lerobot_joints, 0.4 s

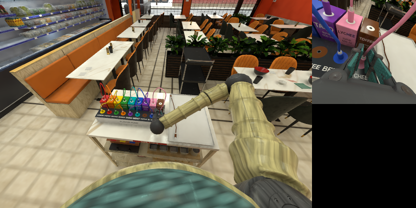R joints 88 38 55 129 13 96 125, 663 -150 1009, 82 -25 -51, -29 -96 0, 14. Torso joints 838. Base. Head -11 46. Camera 128 -16 1687, 68 -14 -72, -19 -98 0
{"j1.pos": 88.4, "j2.pos": 37.8, "j3.pos": 55.3, "j4.pos": 129.2, "j5.pos": 13.1, "j6.pos": 95.8, "j7.pos": 124.8, "grip.pos": 13, "t1.pos": 837.7, "forward.pos": 0.0, "left.pos": 0.0, "turn_left.pos": 0.0, "pan.pos": -11.2, "tilt.pos": 45.9}

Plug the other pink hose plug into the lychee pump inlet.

{"j1.pos": 87.3, "j2.pos": 37.4, "j3.pos": 54.7, "j4.pos": 127.8, "j5.pos": 12.3, "j6.pos": 94.9, "j7.pos": 125.2, "grip.pos": 0, "t1.pos": 837.0, "forward.pos": -0.1, "left.pos": 0.0, "turn_left.pos": 0.0, "pan.pos": -11.2, "tilt.pos": 45.9}
